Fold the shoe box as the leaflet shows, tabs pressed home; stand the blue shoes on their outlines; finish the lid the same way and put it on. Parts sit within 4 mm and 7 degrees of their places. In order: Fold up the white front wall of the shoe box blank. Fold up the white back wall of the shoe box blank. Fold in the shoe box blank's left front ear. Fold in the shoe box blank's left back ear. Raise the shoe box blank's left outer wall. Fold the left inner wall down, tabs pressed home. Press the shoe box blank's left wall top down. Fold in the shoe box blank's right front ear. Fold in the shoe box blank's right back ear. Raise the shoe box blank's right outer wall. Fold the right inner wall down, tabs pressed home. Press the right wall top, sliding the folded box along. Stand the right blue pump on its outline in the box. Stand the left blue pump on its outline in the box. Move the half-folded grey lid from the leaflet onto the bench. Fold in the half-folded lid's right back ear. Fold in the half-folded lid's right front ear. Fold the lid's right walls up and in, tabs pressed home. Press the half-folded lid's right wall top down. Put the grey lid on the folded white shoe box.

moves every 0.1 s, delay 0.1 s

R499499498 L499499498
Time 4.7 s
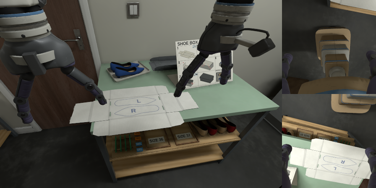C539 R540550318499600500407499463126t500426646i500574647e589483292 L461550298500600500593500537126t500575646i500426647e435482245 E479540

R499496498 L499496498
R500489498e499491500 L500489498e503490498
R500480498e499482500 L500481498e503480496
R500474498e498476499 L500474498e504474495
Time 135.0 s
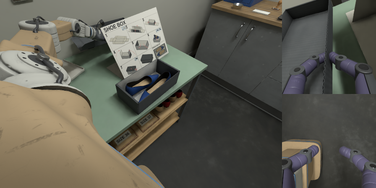C550 R629601228514598513566500425036t500474646i500526646e620527168 L451602453549552570562535430000t500506644i500494646e422549347 E549550

R500488499e500485502 L500486498500500500500e510490503
R500494498 Le509497503
hold
hold
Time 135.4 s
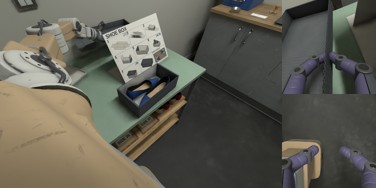C549 R629603229514598513566500425036t500474646i500526646e620528168 L451604453549552569562534430000t500506644i500494646e426552349 E549550

hold
hold
L500497497
B495499500
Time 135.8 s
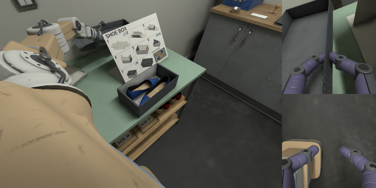C550 R629603229514598513566500425036t500474646i500526646e620528168 L451604453549552569562534430000t500506644i500494646e426552349 E549550

B486498500
B477497500
B468496500
B460495500
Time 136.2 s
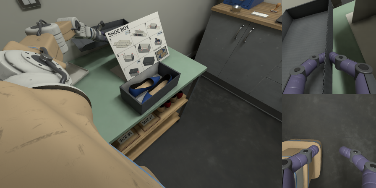C550 R629602228514598513566500425036t500474646i500526646e621528168 L451604453549552569562534430000t500506644i500494646e426552349 E549550

B451494500
B445493500
B439493500
B435492500
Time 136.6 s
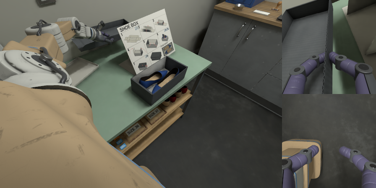C550 R629602228514598513566500425036t500474646i500526646e622528170 L451604453549552569562534430000t500506644i500494646e427552350 E549550

B430491500
B430491500
B427491500
B428491500
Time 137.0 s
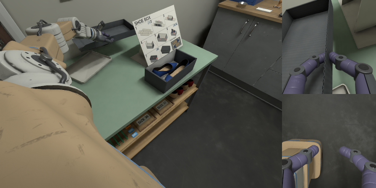C550 R629603229514598513566500425036t500474646i500526646e623528171 L451604453549552569562534430000t500506644i500494646e428552351 E549550

B431491500
B434492500
B439492500
B442493500
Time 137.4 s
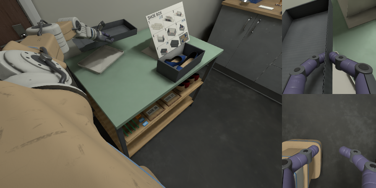C549 R629603229514598513566500425036t500474646i500526646e623528171 L452604453549552569562534430000t500506644i500494646e428552351 E549550

B450494500
B456495500
B465495500
B473496500
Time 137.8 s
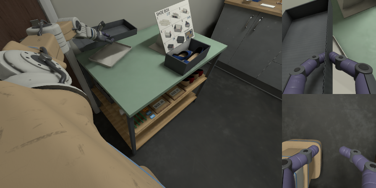C549 R630602229515598513566500425036t500474646i500526646e622528170 L452604453549552569562534430000t500506644i500494646e428552351 E549550

B483498500
hold
hold
hold
